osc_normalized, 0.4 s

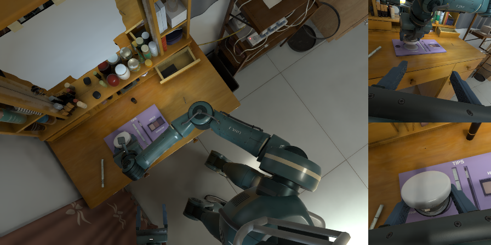R 585 -50 50, 50 -28 -82, -49 -87 -1, 73. L 370 128 110, 48 -83 -27, -87 -50 0, 86. Base. Camera 358 -130 1097, 4 -10 -99, -91 -43 1

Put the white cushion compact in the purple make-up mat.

[-0.026, -0.014, -0.143, 0.001, -0.003, -0.013, -0.20, 0.000, 0.000, 0.000, 0.000, 0.000, 0.000, -0.56, 0.000, 0.000, 0.000]
